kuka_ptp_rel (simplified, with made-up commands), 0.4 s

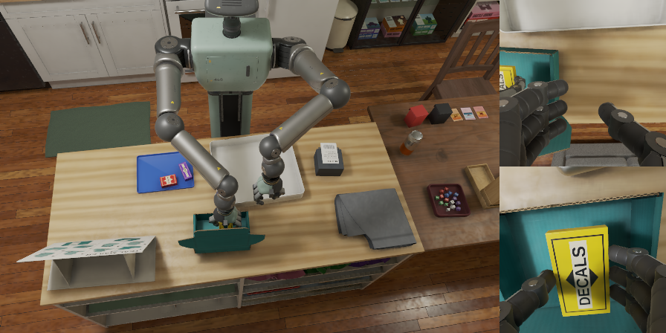R joints 92 3 -112 57 -72 14 56, 633 -42 123, 0 1 -100, 1 100 1, 51, tips 0 -36 145, 23 33 147, 0 33 146, -23 34 146. L joints 114 20 -116 88 -73 22 66, 582 122 258, 1 1 -100, 0 100 1, 31, tips 0 25 145, 23 -23 146, 0 -24 147, -23 -24 147. Torso joints 811. Base. Camera 1195 -40 1584, -49 7 -87, 6 100 4

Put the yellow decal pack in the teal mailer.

R: PTP_REL {A1 -0.09, A2 -3.10, A3 -1.01, A4 -2.83, A5 0.36, A6 1.41, A7 -0.16}
R: GRIP(36.6)
L: PTP_REL {A1 -0.05, A2 -0.03, A3 -0.03, A4 -0.04, A5 0.04, A6 -0.03, A7 0.00}
